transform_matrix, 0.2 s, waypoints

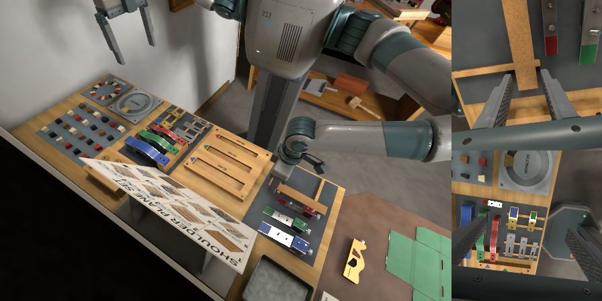R 449 -371 288, 0 0 -100, -100 1 0, 128. L 499 215 20, 0 0 -100, 100 -2 0, 44. Base. Camera 870 211 649, -51 -28 -81, -51 86 3
right matrix: -0.014 -1.000 -0.004 0.449 -1.000 0.014 0.003 -0.371 -0.003 0.004 -1.000 0.288; gripper: 0.128
left matrix: 0.020 1.000 -0.003 0.499 1.000 -0.020 -0.002 0.215 -0.002 -0.002 -1.000 0.020; gripper: 0.044
base: 0.000 0.000 0.000

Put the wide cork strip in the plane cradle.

right matrix: -0.015 -1.000 -0.004 0.449 -1.000 0.015 0.003 -0.371 -0.003 0.004 -1.000 0.288
left matrix: 0.020 1.000 -0.002 0.499 1.000 -0.020 -0.002 0.216 -0.002 -0.002 -1.000 0.021; gripper: 0.000
